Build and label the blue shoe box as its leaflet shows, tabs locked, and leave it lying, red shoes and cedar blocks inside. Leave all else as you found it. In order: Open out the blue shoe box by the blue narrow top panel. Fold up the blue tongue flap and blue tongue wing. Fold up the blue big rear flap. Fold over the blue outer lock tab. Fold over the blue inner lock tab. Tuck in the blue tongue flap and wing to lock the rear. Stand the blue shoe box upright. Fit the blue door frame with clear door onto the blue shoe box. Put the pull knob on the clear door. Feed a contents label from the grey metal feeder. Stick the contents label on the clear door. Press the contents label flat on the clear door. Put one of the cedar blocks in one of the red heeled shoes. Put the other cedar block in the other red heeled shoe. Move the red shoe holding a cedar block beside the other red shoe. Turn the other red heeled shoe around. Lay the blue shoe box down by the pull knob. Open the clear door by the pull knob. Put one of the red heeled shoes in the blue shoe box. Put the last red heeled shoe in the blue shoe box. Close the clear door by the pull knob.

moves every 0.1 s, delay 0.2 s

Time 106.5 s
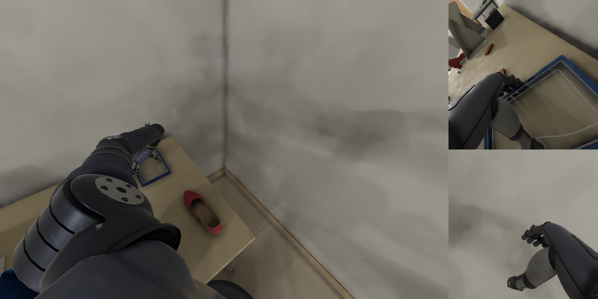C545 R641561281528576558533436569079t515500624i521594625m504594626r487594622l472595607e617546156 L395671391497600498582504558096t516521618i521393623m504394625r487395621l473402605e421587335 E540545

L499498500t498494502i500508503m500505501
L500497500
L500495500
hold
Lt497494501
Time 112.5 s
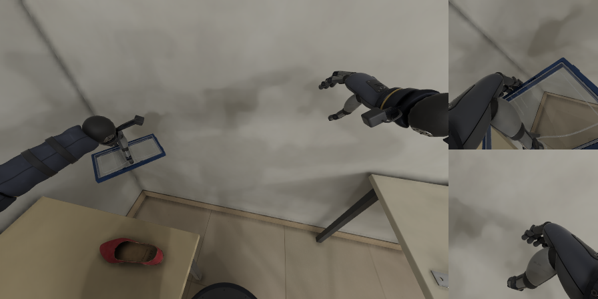C545 R575561360484576562481436574079t515500624i521594625m504594626r487594622l472595607e637546249 L406617367500600505554504416096t515522618i521394624m504395625r488395622l473401605e374575275 E500545

L533486501500518500500
L533486499500518500500e503495507
L534486496500518499500e503494507
L533486494500518499500
L532486491500518499500
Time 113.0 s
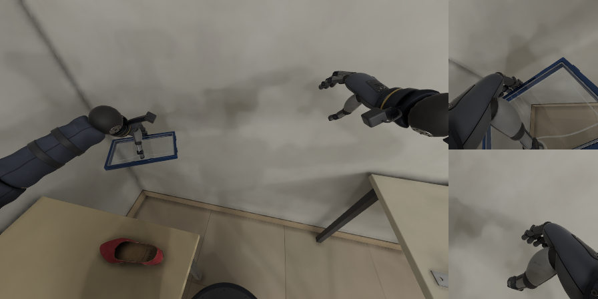C545 R575561360484576562481436574079t515500624i521594625m504594626r487594622l472595607e637546249 L424609368502600504522504403096t515522618i521394624m504395625r488395622l473401605e377574279 E500545

L531486489500517499500
L531486487500518500500
L531487486500518500500
L531487486500518499500
L531487486500518499500
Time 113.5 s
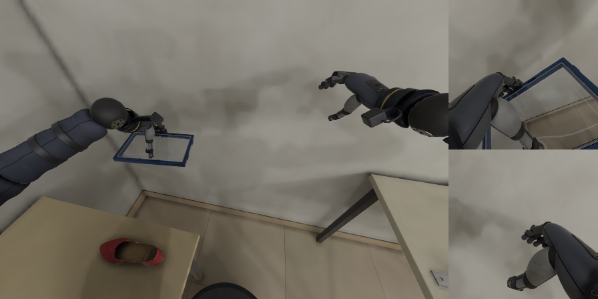C545 R575561360484576562481436574079t515500624i521594625m504594626r487594622l472595607e637546249 L442602362504600503488504401096t515522618i521394624m504395625r488395622l473401605e378572282 E500545

L530487485499518500500
L530487485499518500500
L530486485500518499500e508494511
L531486485500518499500t497494502
L531487485500518499500
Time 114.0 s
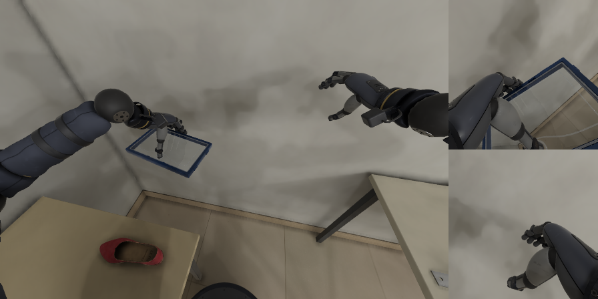C545 R575561360484576562481436574079t515500624i521594625m504594626r487594622l472595607e637546249 L459595354505600501455504411096t515522618i521394624m504395625r488395622l473401605e381571287 E500545

L531488485499518500500
L530487486499518500500
L530486486500518499500
L531487486500517499500
L531487485500517500500
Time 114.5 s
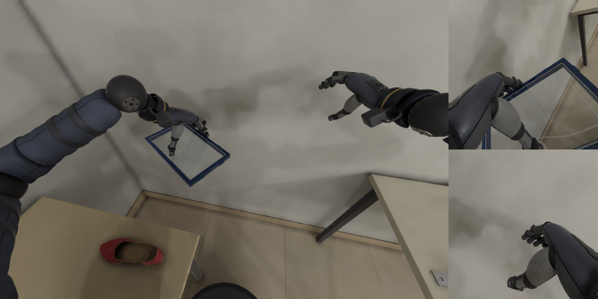C545 R575561360484576562481436574079t515500624i521594625m504594626r487594622l472595607e637546249 L476588346506600499427504432096t514522618i521394624m504395625r488395622l473401605e388569295 E500545

L531487485499518500500t500494502r500503501
L531487486499518500500
L531487486500518500500
L528488486500517499500
L517492491500510499500
